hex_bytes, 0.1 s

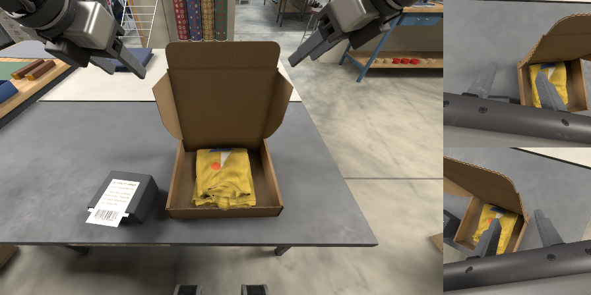R 165 133 362, -35 80 49, 83 3 56, 52. L -189 150 339, 15 82 56, 96 0 -27, 60. Base. Head 0 48. Camera 481, 0 74 67, 100 0 0

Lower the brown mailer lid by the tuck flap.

8557E782088880977085E800800800800800800736800800800800800
